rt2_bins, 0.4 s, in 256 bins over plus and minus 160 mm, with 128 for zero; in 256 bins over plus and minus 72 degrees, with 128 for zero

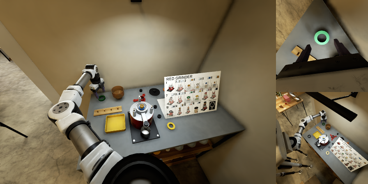R 803 350 68, -1 0 -100, 97 -25 -1, 77. Base. Head 4 44. Camera 253 5 632, 72 5 -69, 6 -100 0

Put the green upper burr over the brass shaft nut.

0 128 128 124 128 128 128 76 128 128 128 128 128
